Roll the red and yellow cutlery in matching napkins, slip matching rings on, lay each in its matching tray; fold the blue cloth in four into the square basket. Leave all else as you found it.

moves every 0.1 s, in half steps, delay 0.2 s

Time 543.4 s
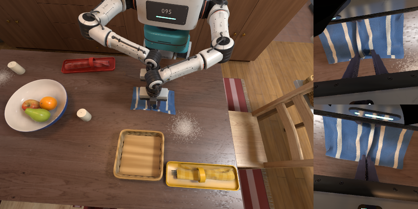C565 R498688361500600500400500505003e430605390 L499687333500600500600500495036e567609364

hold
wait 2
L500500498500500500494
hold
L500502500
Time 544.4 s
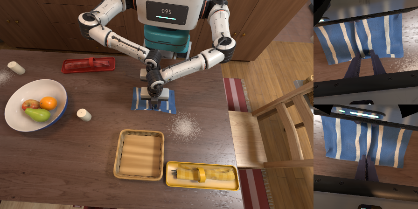C565 R498688361500600500400500505003e430605390 L500687333500600500600500495030e568609364

L496500500
L494500500
L494500500
L494500502
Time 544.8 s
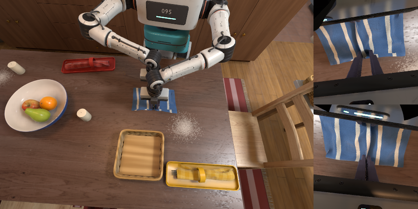C565 R498688361500600500400500505003e430606390 L500687333500600499600500495022e567608364

L496502500
L500504500
L500506500
hold
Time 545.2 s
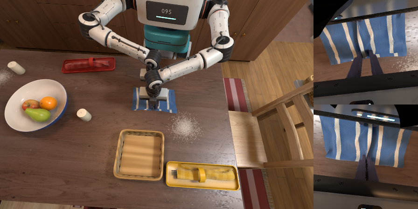C565 R498688361500600500400500505003e430606390 L499687333500600500600500495022e566608364

hold
L500504500502500500497
hold
L500504500500500500500
hold
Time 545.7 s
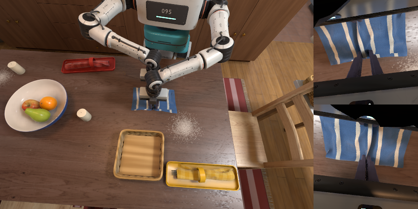C565 R498688361500600500400500505003e430606390 L499688334500600500600500495022e566608364

hold
hold
L502504500500500500496
L500504500
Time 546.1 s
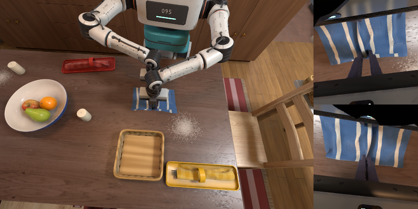C565 R498688361500600500400500505003e430606390 L498688334500600500600500495019e566608364

L498504500500500500496
L496504500
L494504500500500500494
L494504500500500500494
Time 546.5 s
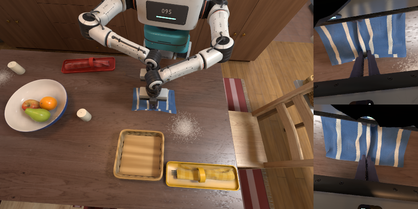C565 R498688361500600500400500505003e430606390 L498688334500600500600500495012e566608364

L496504500500500500495
L496504500500500500495
L494504500
L494504502
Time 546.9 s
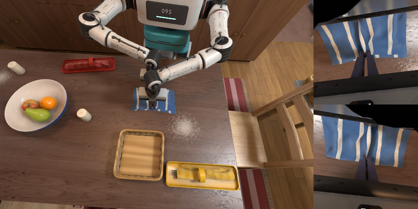C565 R498688361500600500400500505003e430606390 L497688333500600499600500495008e565608364

L494504502
hold
hold
hold
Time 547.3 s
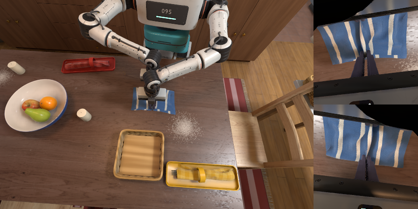C565 R498688361500600500400500505003e430606390 L497688334500600499600500496008e564609364

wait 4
L500500500
L500496500502500500510
L500496500502500502508
L500498500500500504518
L502500500500500504500
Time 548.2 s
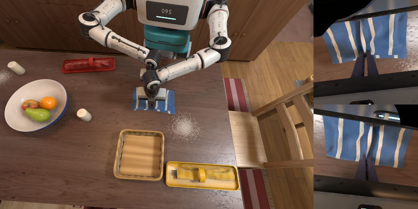C565 R498688361500600500400500505003e430606390 L496687334500600500600500496008e564609364

L506500500500500504517
L510500498500500506500
L510500498
L510500500500500502500
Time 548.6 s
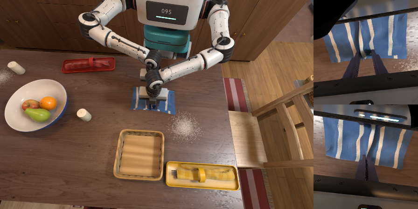C565 R498688361500600500400500505003e430606390 L497687334497600500600503496035e567609364

L510500500
L508502498
L504504498
hold
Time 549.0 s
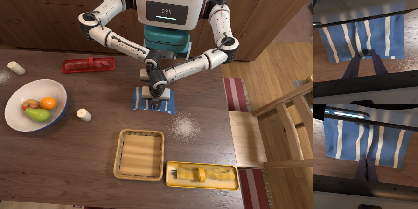C565 R498688361500600500400500505003e430606390 L500687334495600500600505496035e571609363

L500504500
L500504500502500500496
hold
L500504500500500500500
hold
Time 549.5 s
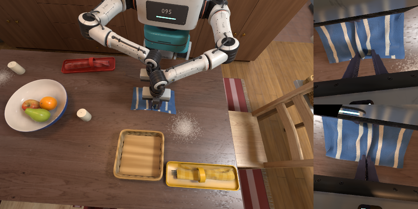C565 R498688361500600500400500505003e430606390 L500687333495600500600505496035e571609363

hold
hold
L500504500500500500495
L498504500
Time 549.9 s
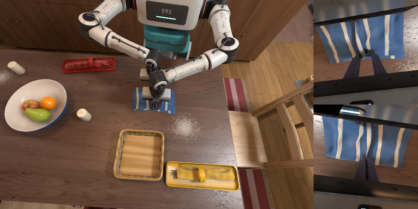C565 R498688361500600500400500505003e430606390 L500687333495600500600505496032e571609363

L496504500500500500497
L494504500
L494504502
L494504502
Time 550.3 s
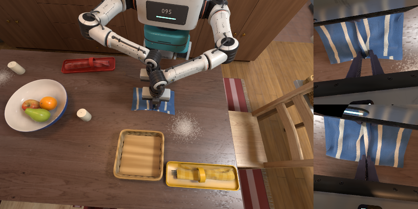C565 R498688361500600500400500505003e430606390 L500687333495600500600505496024e571609363

hold
hold
hold
hold
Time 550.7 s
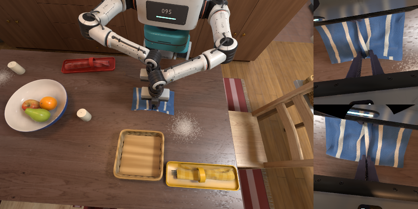C565 R498688361500600500400500505003e430606390 L499687333495600500600505496024e570609363

L496502502
L496500502500500498495
L498500500500500496500
L498500500500500496490
L496498500500500496490
L496498500500500496497
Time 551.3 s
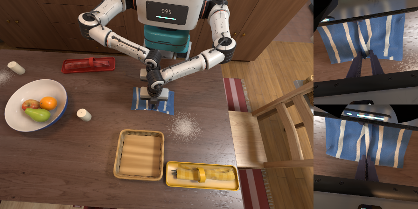C565 R498688361500600500400500505003e430606390 L498687334497600500600503496015e568609363

hold
L498498500500500498500
L496498500
L496498500500500500494
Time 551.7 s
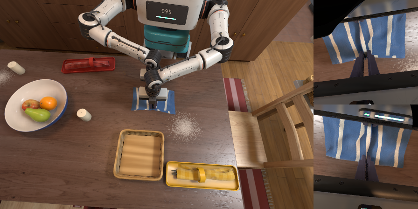C565 R498688361500600500400500505003e430606390 L498687334500600500600500496011e566609364

L496500500500500500494
L498500500
L498500500
hold
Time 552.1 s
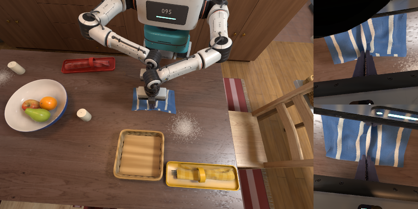C565 R498688361500600500400500505003e430606390 L497686334500600500600500496003e565608364

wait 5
R500500502 L500498500
R500496502 L500496500
R500490500 L500490500e498490500
R500482500 L500484500e502484502
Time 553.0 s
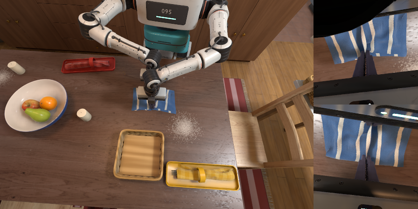C565 R498688361500600500400500505003e430605390 L497686334500600500600500496003e564608364

R498478500 L500482500
R498476500 L500480500
R500474500 L500478500
R502476500 L500478500
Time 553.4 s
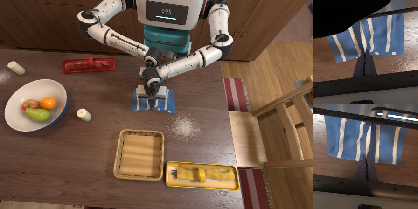C565 R498684361500600500400500505003e430604390 L497683334500600500600500496003e564606364

R500478500 L500480500
R500480500 L500484500
R500486500 L500488500
R500492500 L500492498
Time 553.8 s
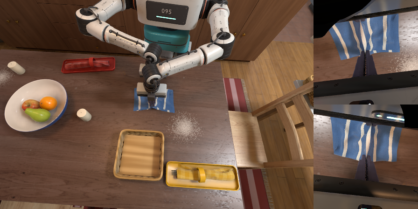C565 R498679361500600500400500505003e429601391 L497678334500600500600500496003e565604364

R500496500
hold
hold
hold
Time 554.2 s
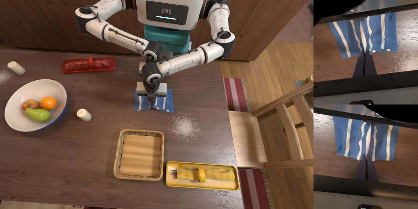C565 R498677361500600500400500505003e429600391 L497677333500600500600500496003e565603365

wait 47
R500494500 L500494500
R500486500 L500486500
R500474500e500480504 L500474500
R500464500 L500464502
R500458500 L500456502
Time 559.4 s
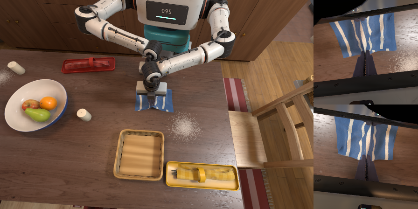C565 R498675361500600500400500505003e429600391 L497674333500600500600500496003e565602365

R500454500 L500454500
R500452498 L500452500
R500452500500498500500 L500452500e498472508
R498454500500496500500 L500456500500496500500e498474508
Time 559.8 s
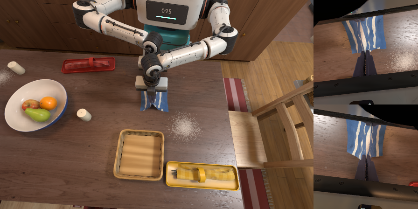C565 R498665361500600500400500505003e429595392 L497665334500600500600500496003e565598365

R494458500500492500500 L502458498500492500500e498476508
R490462496500486500500 L504462500500486500500
R488468496500480500500 L506468498500480500500
R486472495500478500500 L508472498500478500500
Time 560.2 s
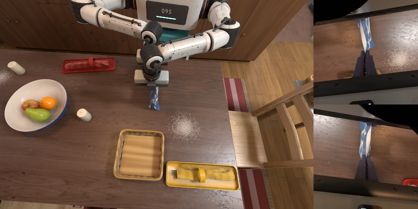C565 R497655361500600500400500500003e429590394 L497655333500600500600500500003e564593367

R484472493500476500500 L508472498500476500500
R482472493500474502500 L506472498500474500500
R484474493500474502500 L508472498500474500500
R484474493500476500500e494488508 L508474498500476500500
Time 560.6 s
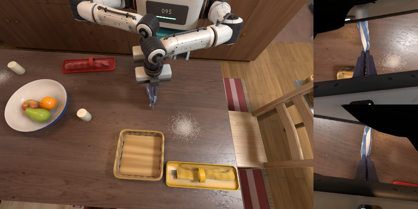C565 R494648359500600500402500482003e428589395 L498648333500600500598500518003e565589368

R484474493500476500500 L506476498500476500500
R482480491498476504500 L504480498500476502500
R484484487496476504500 L504484496498476504500
R487488483496476506500 L504488496496476506500
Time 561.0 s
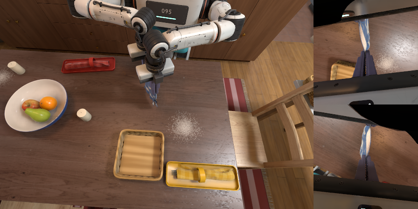C565 R490643358500600500407500463003e427587396 L500642333500600499593501537003e565587369

R485490481496476508500 L502490496494476506500e520486503
R487492481494476506500 L502492496494476506500e520486505
R485492481494476506500 L504490496496476506500e520490503
R485492481494476508500 L504492494496476506500e520492503
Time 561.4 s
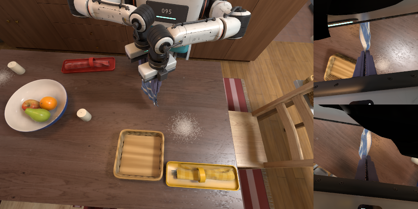C565 R487640354496600496416494447003e427586396 L501640332496600495584506553003e569584369

R487492481494476508500 L502492494496476506500
R487492481494476506500 L502492496496476508500
R485490481496476506500 L502490496494476508500
R485492479494478508500 L504490494494476506500
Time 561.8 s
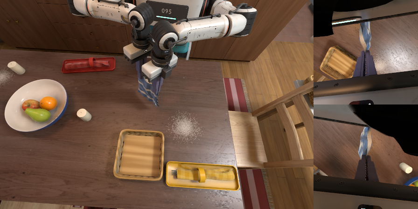C565 R484638350492599490428487432003e427585397 L501638331492599491572512568003e573582370

R487492479494478506500 L504492494496476506500
R487492477494476506500 L502494494494478506500
R487494475492476506500 L500494490492478506500
R489496470488478506500 L499494486490478506500e506486508
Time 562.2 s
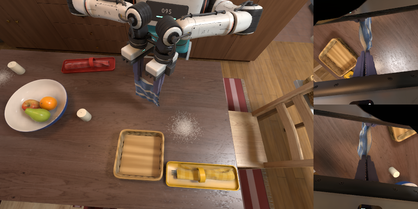C565 R480636345490598484442481421003e426585397 L502636330489598484558519579003e577581370

R489498466488480506500 L497496484488478506500
R489498464488480506500e492498506 L497498484488480504500
R489498464486480503500e488496508 L497500482488480504500
R489498464486478503500 L495500482486480503500
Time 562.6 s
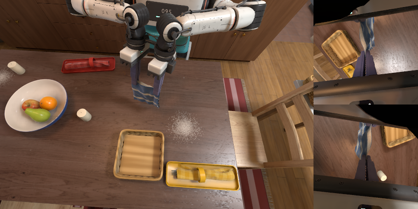C565 R478636338489596475457472414003e425586398 L502635327489596474543528586003e579578372

R491498464486478505500 L495498482486480505500
R492498462486480505500 L497496482486478505500
R492498462486480503500 L499498482486478503500
R489498464486480503500 L497498482486480503500
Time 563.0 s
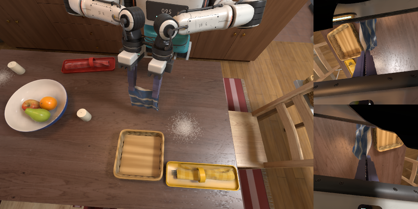C565 R476635330491592463473462412003e422586399 L501635322491592463527538588003e578576373

R489498464486480503500 L497498482486480503500
R491498466486480503500 L497498484488480504500
R493498470488482504500 L497498486490484504500
R495498480492488504500 L498498490492488504500
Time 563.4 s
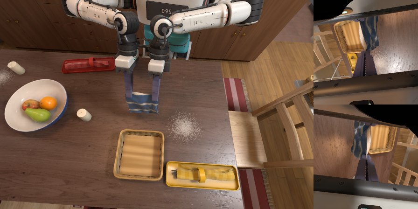C565 R473635322495588452488452413003e419588400 L500634319495588452512548587003e575575374

R498498488494492502500 L500500494494492502500
R500500494 Le496492504
hold
hold
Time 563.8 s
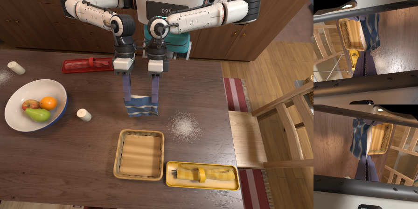C565 R472634318498585447496447415003e417590400 L500634316498585447504553584003e573574374

hold
hold
hold
hold
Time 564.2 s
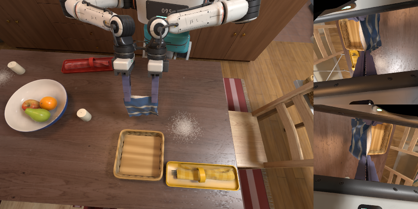C565 R473635318498585447496447415003e417590400 L500634317498585447504553585003e573573375

hold
hold
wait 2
R500500494 L500500494498500500500
R499500486496500500500 L499500484496500500500
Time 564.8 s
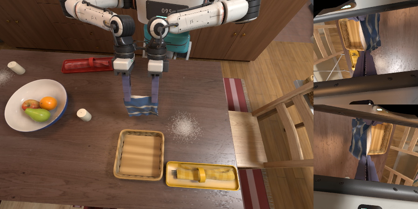C565 R473634318498585447496447415003e417590400 L500634317498585447504553585003e573573375

R499502472492500500500 L497502470492500502500
R498502458488500502500 L498502458488500502500
R498502448484500501500 L498502450484500501500
R498504446482500501500 L498502446482500501500
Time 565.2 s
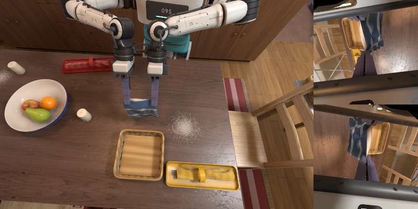C565 R472635313498582443496443418003e417591400 L500634312497582443504557582003e573574374

R496502444482500501500e508508492 L496502444482500501500e488508498
R498500444482500499500e510506492 L496502444484500499500
R498500444482500499500 L498500444482500499500
R496502444482500501500 L498502444482500501500
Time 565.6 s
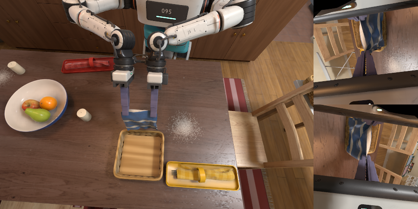C565 R472635301497574433497433426003e419593398 L499635299497574433503567574003e571576373

R496504446484500501500 L498502446484500501500
R498504448484500501500 L496504448484500501500
R498506450486500501500 L498506450486500501500
R498506452488500500500 L498508452488500502500
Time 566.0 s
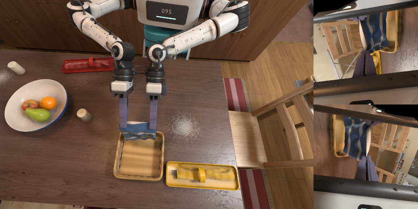C565 R471636288496565424497424435003e422596395 L499635287497565424503576565003e568580371

R498508452488500500500 L498506452488500502500e482516495
R498508454488500502500 L498508454488502500500
R498510454488500502500 L498508454488502500500
R498508454488500500500 L498510454490500502500
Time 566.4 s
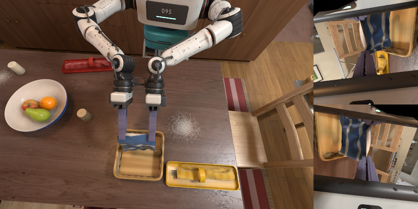C565 R471638277496558419497419442003e427601392 L498637276497558418502582558003e564585370

R498512458490500500500 L498510456490500502500
R500512462490500500500 L498514462490500500500
R499516468492500500500 L499518470492500500500
R497520474494500502500 L499520476494500502500
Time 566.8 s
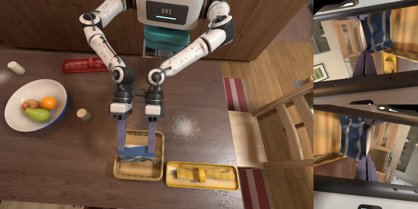C565 R470640267496552414497414448003e432605389 L498639266496552414502586551003e560591368

R499524480494500502500 L499522480494500502500
R499526482 L499526482494500500500
R501526484496500500500 L499526482496500500500
R499522484496500500500 L499524482496500500500
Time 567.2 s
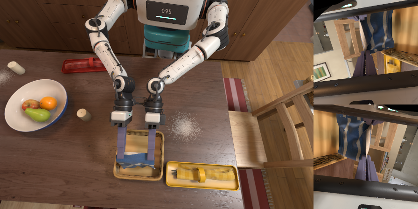C565 R470645262496548412498412452003e436610387 L497644261496547412502588547003e557597367

R499520484 L501520484
R501518484498500500500 L501518486
R499514486 L498516488
R498514490 L498512490
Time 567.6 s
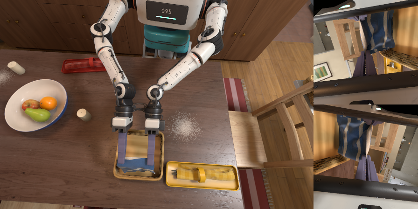C565 R470650258496546411498411454003e440614386 L497649257496545411502589545003e554602367

R498510492 L500508492
R500504494 L500504494
hold
R500500500
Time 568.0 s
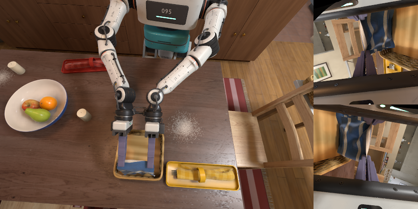C565 R470652256496545411498411455003e444616386 L497652255496546411502589545003e552606367

hold
hold
hold
hold
